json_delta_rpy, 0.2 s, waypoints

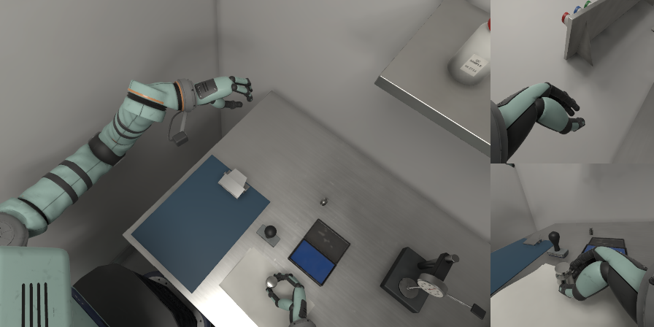R 412 -237 926, -6 79 -61, 100 8 0, 21, tips 12 22 104, 17 57 105, 3 55 105. L 622 61 1203, 59 -32 -74, -66 35 -67, 14, tips 13 -26 105, 18 -52 105, 4 -52 105. Camera 297 -189 1767, 34 24 -91, 65 -76 5

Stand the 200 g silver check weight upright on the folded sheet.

{"right": {"position": {"x": -0.1, "y": 0.5, "z": 0.2}, "rotation": {"roll": -0.1, "pitch": 0.3, "yaw": -0.1}, "grip": 0.09, "thumb": {"thumb_x": 0.0, "thumb_y": -1.0, "thumb_z": 0.0}, "index": {"index_x": 0.0, "index_y": 1.0, "index_z": 0.0}, "middle": {"middle_x": 0.0, "middle_y": 1.0, "middle_z": 0.0}}, "left": {"position": {"x": -0.1, "y": 0.1, "z": 0.1}, "rotation": {"roll": -0.1, "pitch": 0.0, "yaw": 0.0}, "thumb": {"thumb_x": -0.1, "thumb_y": 0.1, "thumb_z": 0.0}, "index": {"index_x": -0.4, "index_y": 0.4, "index_z": -0.5}, "middle": {"middle_x": 0.0, "middle_y": -0.1, "middle_z": 0.0}}}
